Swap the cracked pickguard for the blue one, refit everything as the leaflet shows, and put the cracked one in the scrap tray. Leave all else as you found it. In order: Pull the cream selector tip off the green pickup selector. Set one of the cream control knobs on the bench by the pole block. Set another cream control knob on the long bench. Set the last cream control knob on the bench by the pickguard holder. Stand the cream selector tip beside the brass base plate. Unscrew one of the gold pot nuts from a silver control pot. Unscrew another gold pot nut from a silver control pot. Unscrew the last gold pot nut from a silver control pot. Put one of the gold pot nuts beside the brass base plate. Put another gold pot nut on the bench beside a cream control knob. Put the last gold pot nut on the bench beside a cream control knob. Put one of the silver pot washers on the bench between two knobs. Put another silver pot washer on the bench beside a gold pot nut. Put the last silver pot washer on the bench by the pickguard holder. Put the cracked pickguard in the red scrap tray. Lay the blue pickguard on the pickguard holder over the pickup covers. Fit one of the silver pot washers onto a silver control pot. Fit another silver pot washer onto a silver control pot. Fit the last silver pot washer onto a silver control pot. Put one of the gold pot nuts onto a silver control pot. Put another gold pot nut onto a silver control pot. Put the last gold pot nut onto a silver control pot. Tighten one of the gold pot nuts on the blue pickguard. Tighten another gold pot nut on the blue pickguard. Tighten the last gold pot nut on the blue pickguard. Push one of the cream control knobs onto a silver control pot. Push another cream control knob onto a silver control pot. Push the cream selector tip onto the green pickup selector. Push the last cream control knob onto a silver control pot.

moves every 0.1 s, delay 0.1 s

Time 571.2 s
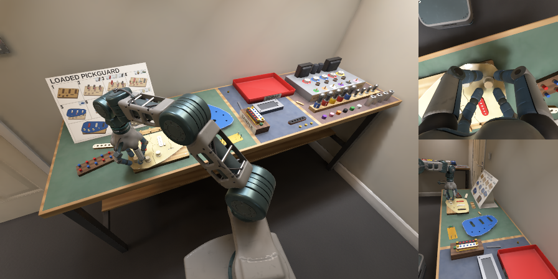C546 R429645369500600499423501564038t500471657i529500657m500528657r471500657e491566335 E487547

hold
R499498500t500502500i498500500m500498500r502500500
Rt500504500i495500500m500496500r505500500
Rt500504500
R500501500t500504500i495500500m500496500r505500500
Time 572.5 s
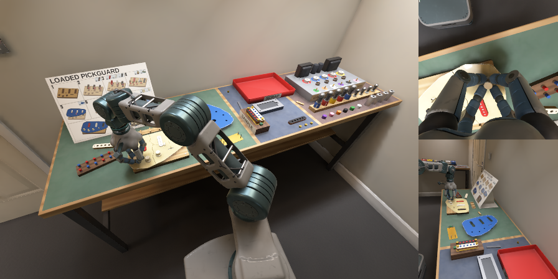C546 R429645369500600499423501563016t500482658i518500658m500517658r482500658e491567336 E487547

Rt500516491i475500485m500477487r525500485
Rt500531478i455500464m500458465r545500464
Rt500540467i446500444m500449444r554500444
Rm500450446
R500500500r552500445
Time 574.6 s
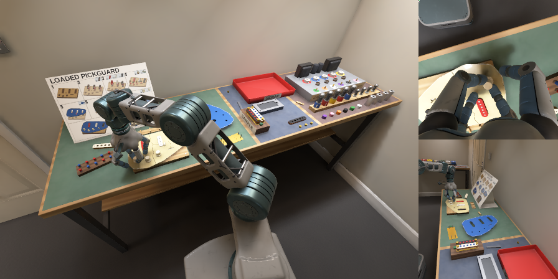C546 R429646369500600499423501563011t500484656i544500657m500514656r452500658e491567336 E487547

hold
hold
hold
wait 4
R501501501495500504500
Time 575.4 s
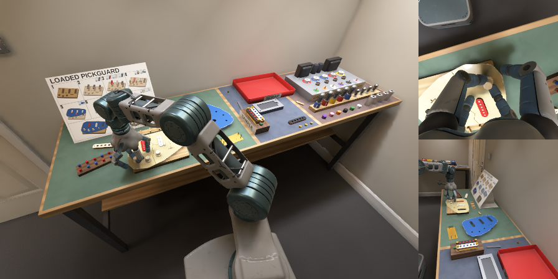C546 R429646369500600499423501563011t500484656i547500658m500514656r440500658e491567336 E487547

R501501501491500507500
R501501501491500507500
R500503500493500505500
R500506500493500505500
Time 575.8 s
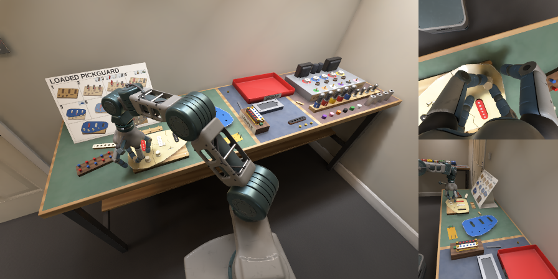C546 R429645369492599490423500564011t500484656i547500658m500514656r440500657e495567341 E487547

R500507499493500505500
R500509499492499505500r501500502
R500511499492499505500r502500503
R499512498493500504500r503500504
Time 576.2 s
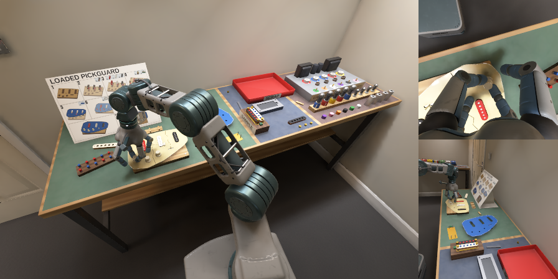C546 R429644370487598484423500564011t500484656i547500658m500514656r440500656e496567345 E487547

hold
R498514496495499503500
hold
hold
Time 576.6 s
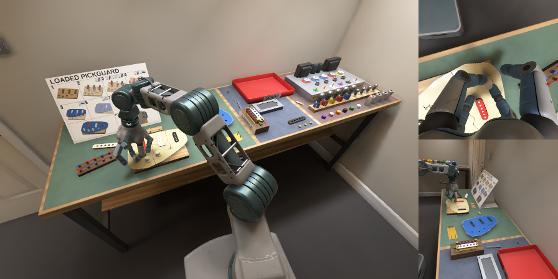C546 R429643370486598484423500564011t500484656i547500658m500514656r441500658e496567345 E487547

R498511497r499500499
R498507497t500524486m500464472r498500499
R498504497497499501500r497500499
R499501498499500500500r501500500
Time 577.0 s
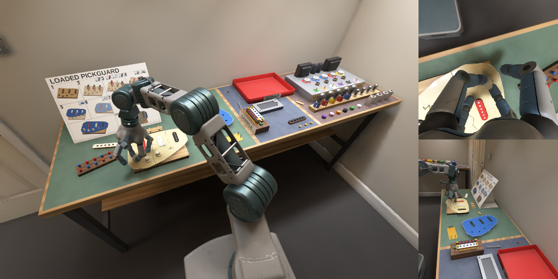C546 R429643369486598483423500564011t500484657i547500658m500514656r438500657e496567344 E487547

R499497498501500499500t500525485
R500492499502500499500r501500500
R499484499502499499500
R494480497501500499500
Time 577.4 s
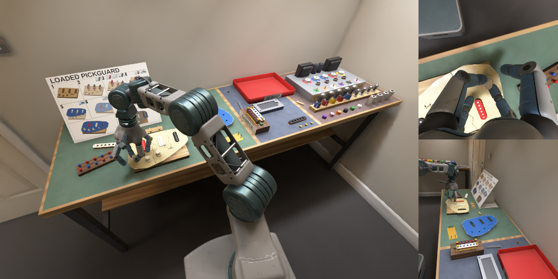C546 R429641369489598485423501564011t500484657i547500658m500514656r439500657e495566343 E487547

R478486489502500498500
R462494480504500497500
R452498474505500496500
R450501473505500495500
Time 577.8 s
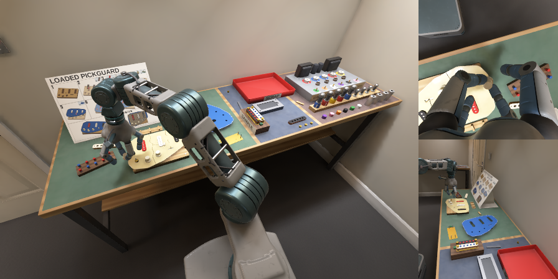C546 R418636363492599489423501564011t500484657i547500658m500514656r439500657e482567338 E487547

R452510475506500495500e455528483
R457520478506500496500e461539487
R474530487505500497500
R489535494504500498500
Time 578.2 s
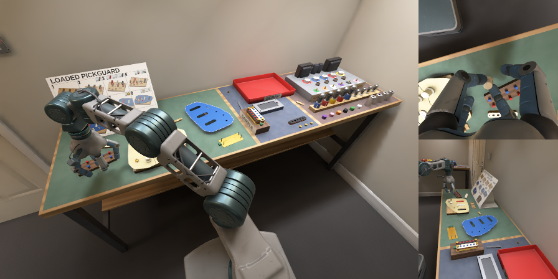C546 R398642353499600497423501564011t500484657i547500658m500514656r439500657e466583332 E487547

R499529499
R501518499
R500508499
hold
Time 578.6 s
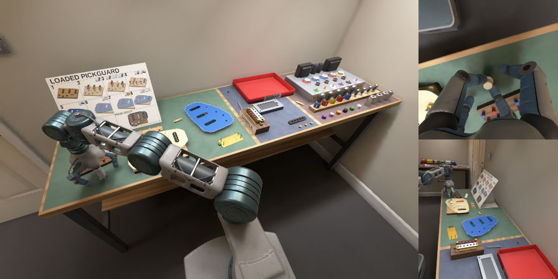C546 R397653352501600499423501564011t500484657i547500658m500514656r439500657e466595332 E487547

R501500501
R500500500
Rt500508495m500484490
Rt500496499m500503500
Rt500496499m500503500
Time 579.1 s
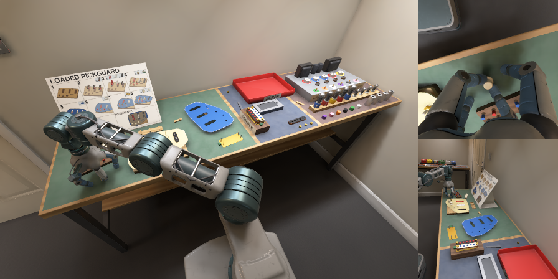C546 R397653352500600499423501564013t500483657i547500658m500515657r439500657e466595333 E487547

Rt500496499m500503500
Rt500496499m500503500
Rt500495500m500503500
Rt500492502m500503500
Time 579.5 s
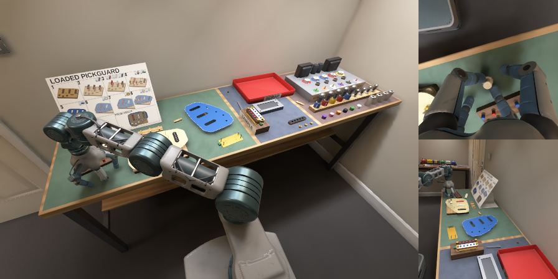C546 R397653352500600499423501564021t500478655i547500658m500518656r439500657e466595333 E487547

Rt500493502m500503500
Rm500503500
Rm500503500
Rm500504500
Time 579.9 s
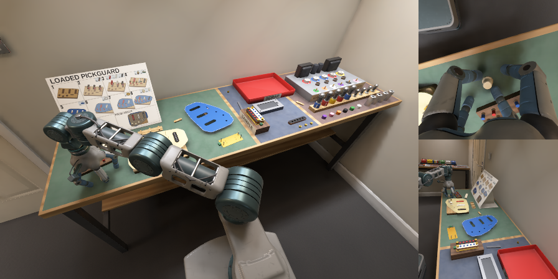C546 R397653352500600499423501564033t500470657i547500658m500522657r439500657e466595333 E487547

Rm500504500
Rm500504500
R500499500t500503500i494500500m500502501r507500500
R500493500i488500500r513500500
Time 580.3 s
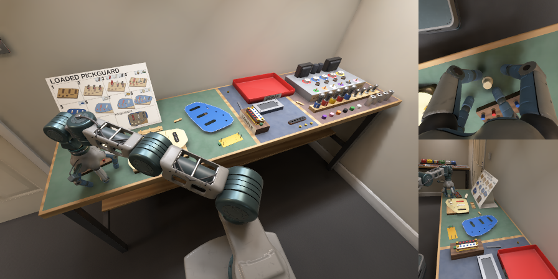C546 R397653352500600499423501564037t500470657i547500658m500526657r439500657e466595332 E487547

R500486500i488500500
R502477501500498500500i487500499r512500500
R506470503500496500500t500501500i488500500r512500500
R521472508500494500500i495500500r511500500
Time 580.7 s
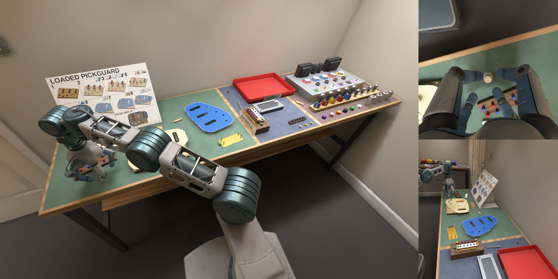C546 R398644353500600500421500561034t500473657i532500657m500526657r454500657e467586332 E487547

R537479514500491500500i495500500r511500500
R549489520499488500500r511500500
R552497520499487500500r511500500
R553501519499487500500t500502500i496500499m500496499r502500500
